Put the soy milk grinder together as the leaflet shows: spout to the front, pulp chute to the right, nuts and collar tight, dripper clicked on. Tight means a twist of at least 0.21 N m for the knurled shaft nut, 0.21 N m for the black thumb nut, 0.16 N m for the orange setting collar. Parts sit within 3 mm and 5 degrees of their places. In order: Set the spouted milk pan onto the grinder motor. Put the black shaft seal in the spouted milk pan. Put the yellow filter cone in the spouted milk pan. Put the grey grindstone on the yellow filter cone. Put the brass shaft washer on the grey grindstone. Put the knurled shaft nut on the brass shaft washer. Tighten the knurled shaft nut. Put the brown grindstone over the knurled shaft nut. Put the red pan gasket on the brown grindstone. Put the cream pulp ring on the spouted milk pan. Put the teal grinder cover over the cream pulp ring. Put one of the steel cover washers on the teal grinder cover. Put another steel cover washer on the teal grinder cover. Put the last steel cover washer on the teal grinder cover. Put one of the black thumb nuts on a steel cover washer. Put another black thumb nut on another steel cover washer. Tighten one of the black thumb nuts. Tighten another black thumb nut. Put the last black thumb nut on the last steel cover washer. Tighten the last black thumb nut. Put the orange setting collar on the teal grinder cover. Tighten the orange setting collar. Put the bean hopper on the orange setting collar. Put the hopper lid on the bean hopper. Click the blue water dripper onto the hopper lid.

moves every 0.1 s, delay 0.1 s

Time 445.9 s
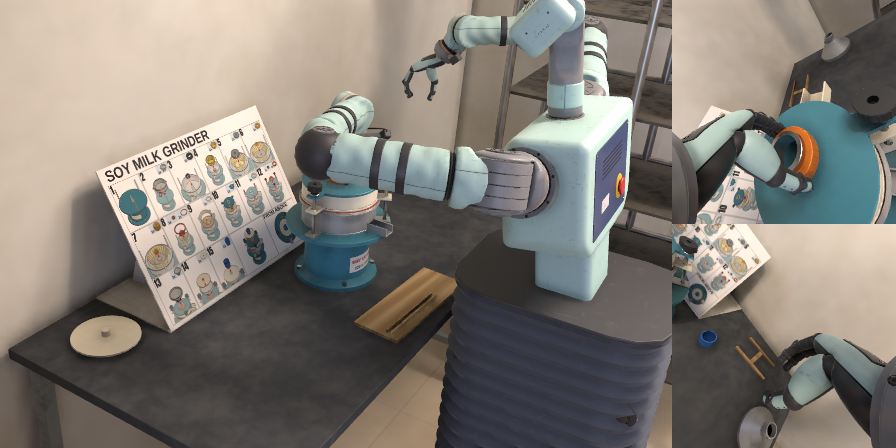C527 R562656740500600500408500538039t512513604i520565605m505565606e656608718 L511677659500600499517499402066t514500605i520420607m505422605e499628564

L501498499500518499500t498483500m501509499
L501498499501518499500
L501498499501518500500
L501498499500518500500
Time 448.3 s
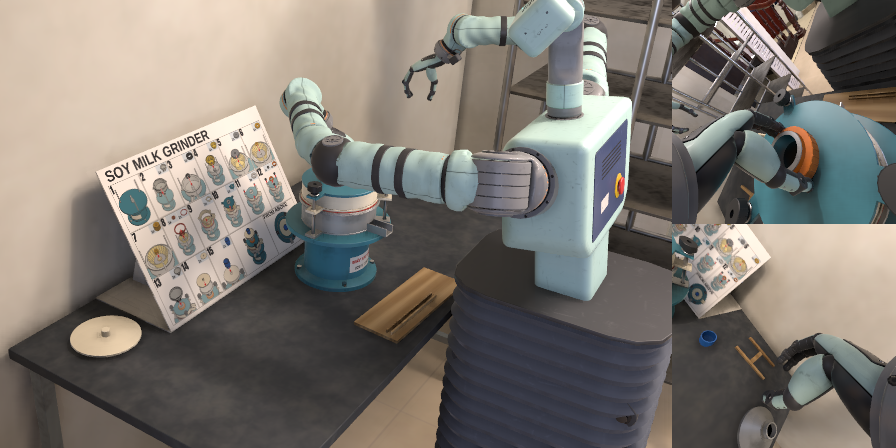C527 R561656740500600500408500538039t512513604i520565605m505565606e656608718 L511677659500600500405500469067t513500605i520421607m506422605e507638586

L502498499499501501500t500501500
L502498499499480501500t499501500i500498500m500498500e493509485
L501498498500457500500t499501500i500497500m500497500
L500498497501447500500t500501501i500496500m500495500
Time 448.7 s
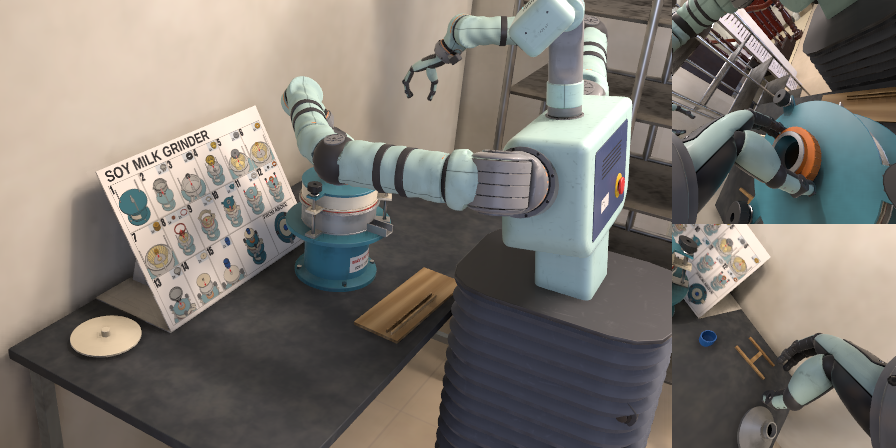C527 R562656741500600500408500538039t512513604i520565605m505565606e656608718 L511677660499600499412499453072t513504604i520419606m506420605e504640578

L500498497501445500500t501506499i500495499m500491500
L500498499501445500500i500496499
L500498500501445500500t500504499i500496499
L501499499501445499500
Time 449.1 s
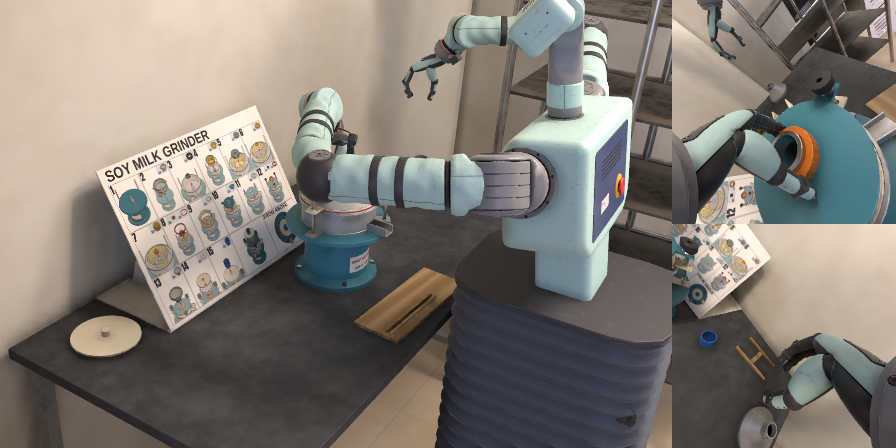C527 R562656740500600500408500538039t512513604i520565605m505565606e656608718 L511677660499600498476498403081t513509604i520413605m506412605e499635565

L501499499501445499500t500493501i500502500m500503500
L500498498501445500500t500491501i500505500m500505500
L499498498501448501500t500494501i500505500m500505500
L500497499500463501500t499495500i500505500m500505500
